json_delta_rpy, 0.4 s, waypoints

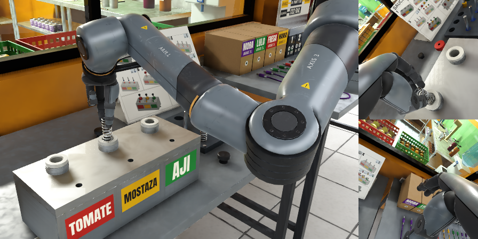R 432 -396 466, -1 0 -100, 90 -43 -1, 96, tips 17 -13 122, 29 106 123, 6 107 125, -18 107 121. L 479 399 197, 0 2 -100, -79 61 1, 14, tips 17 -30 124, 25 -60 124, 6 -62 125, -14 -43 56. Base. Camera -67 907 543, 51 -74 -43, -82 -58 3

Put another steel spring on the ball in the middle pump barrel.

{"right": {"position": {"x": 0.1, "y": -0.2, "z": -0.2}, "ring": {"ring_x": 0.0, "ring_y": -0.1, "ring_z": 0.0}}, "left": {"position": {"x": 0.1, "y": 0.0, "z": -30.4}, "grip": 0.00, "thumb": {"thumb_x": 0.1, "thumb_y": -8.5, "thumb_z": -2.2}, "index": {"index_x": 0.0, "index_y": 2.9, "index_z": -0.9}, "middle": {"middle_x": 0.0, "middle_y": 5.9, "middle_z": -2.5}, "ring": {"ring_x": 0.1, "ring_y": 0.0, "ring_z": -0.1}}}
